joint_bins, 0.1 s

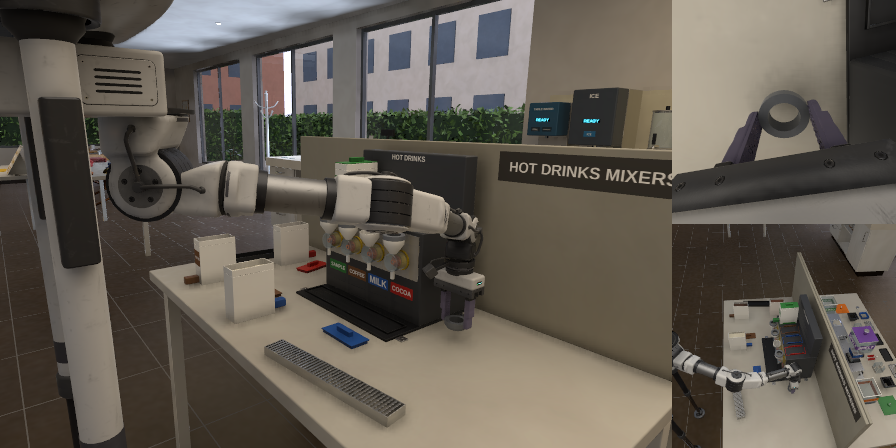R joints 34 85 -107 56 95 -73 -159, 891 -74 792, 0 0 -100, -1 100 0, 55. Torso joints 681. Base. Camera 58 -710 1246, 58 78 -21, 80 -60 0

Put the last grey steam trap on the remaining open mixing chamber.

134 136 131 142 131 123 134 103 130 128 128 128
